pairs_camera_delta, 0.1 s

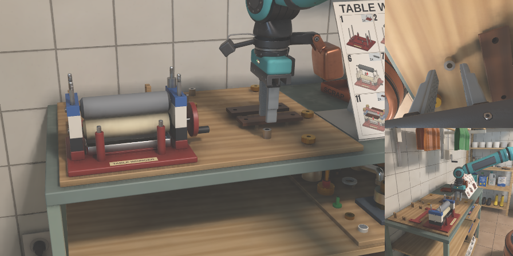R 151 -30 999, 1 94 35, -17 -35 92, 32. Camera 1149, -1 -94 -35

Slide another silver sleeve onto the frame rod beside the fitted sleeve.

position x=+0 y=+13 z=+6
